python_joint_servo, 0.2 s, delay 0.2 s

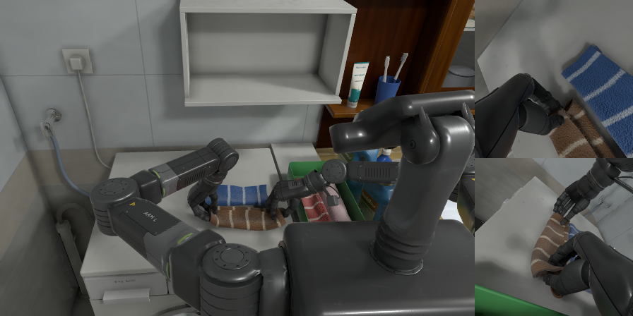R joints 84 25 -102 88 117 -29 -44, 465 61 30, 2 25 -97, 8 97 25, 8, tips 16 33 125, 21 56 126, 4 56 126, -13 50 122, -28 51 109. L joints 79 47 -84 97 68 -100 135, 483 262 33, -3 -33 -94, -8 -94 33, 1, tips 15 -34 126, 23 -50 126, 4 -50 126, -13 -47 122, -27 -49 109. Torso joints 294. Base. Camera -301 249 786, 81 -7 -58, -6 -100 3
right.servo_j([1.474, 0.438, -1.779, 1.541, 2.038, -0.511, -0.761])
right.gripper.move(0.008)
right.move_thumb(0.016, 0.033, 0.125)
right.move_index(0.021, 0.056, 0.126)
right.move_middle(0.004, 0.056, 0.126)
right.move_ring(-0.013, 0.050, 0.122)
right.move_little(-0.028, 0.051, 0.109)
left.servo_j([1.385, 0.815, -1.474, 1.695, 1.192, -1.742, 2.353])
left.gripper.move(0.001)
left.move_thumb(0.015, -0.034, 0.126)
left.move_index(0.023, -0.050, 0.126)
left.move_middle(0.004, -0.050, 0.126)
left.move_ring(-0.013, -0.047, 0.122)
left.move_little(-0.027, -0.049, 0.109)
torso.move(0.294)
base.move(0.000, 0.000, 0.000)

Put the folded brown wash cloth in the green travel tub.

right.servo_j([1.591, 0.425, -1.838, 1.588, 2.050, -0.502, -0.655])
right.gripper.move(0.000)
right.move_thumb(0.017, 0.053, 0.118)
right.move_index(0.020, 0.043, 0.122)
right.move_middle(0.005, 0.051, 0.123)
right.move_ring(-0.012, 0.049, 0.121)
left.servo_j([1.452, 0.816, -1.486, 1.734, 1.216, -1.808, 2.362])
left.gripper.move(0.000)
left.move_thumb(0.017, -0.057, 0.118)
left.move_index(0.020, -0.038, 0.121)
left.move_middle(0.005, -0.044, 0.123)
torso.move(0.292)
